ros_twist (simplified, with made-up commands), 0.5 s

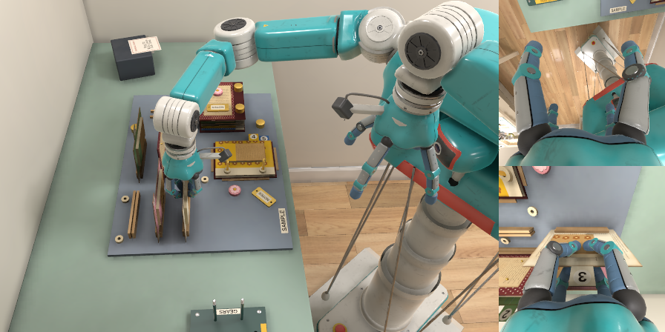R 486 -389 106, 0 0 -100, 99 13 0, 11, tips 0 -11 123, 12 0 123, 0 13 123, -13 0 123. L 353 -36 397, 0 0 -100, 0 -100 0, 126, tips 0 73 123, 73 0 123, 0 -73 123, -73 0 123. Base. Camera 802 143 883, -45 -48 -75, -75 66 3

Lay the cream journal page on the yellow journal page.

right_twist: {linear: {x: -0.005, y: -0.002, z: 0.128}, angular: {x: 0.03, y: 0.01, z: -0.03}}
right_gripper: {position: 0.000}
right_thumb: {thumb_x: 0.000, thumb_y: 0.000, thumb_z: 0.000}
right_index: {index_x: 0.000, index_y: 0.000, index_z: 0.000}
right_middle: {middle_x: 0.000, middle_y: 0.000, middle_z: 0.000}
right_ring: {ring_x: 0.000, ring_y: 0.000, ring_z: 0.000}
left_twist: {linear: {x: 0.000, y: 0.000, z: 0.000}, angular: {x: 0.00, y: 0.00, z: 0.00}}
left_gripper: {position: 0.126}
left_thumb: {thumb_x: 0.000, thumb_y: 0.000, thumb_z: 0.000}
left_index: {index_x: 0.000, index_y: 0.000, index_z: 0.000}
left_middle: {middle_x: 0.000, middle_y: 0.000, middle_z: 0.000}
left_ring: {ring_x: 0.000, ring_y: 0.000, ring_z: 0.000}
cmd_vel: {linear: {x: 0.000, y: 0.000}, angular: {z: 0.000}}
